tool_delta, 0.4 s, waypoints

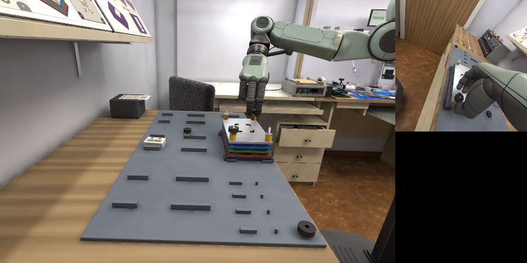R 184 180 688, 0 100 0, -34 0 -94, 36, tips 19 29 149, 31 84 150, 8 84 150, -13 49 80. Base. Camera 281, 1 36 93, 100 -3 0

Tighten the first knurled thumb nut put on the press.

R500500504501500500501t500501500i500500500m500500499r500500500 B500500500
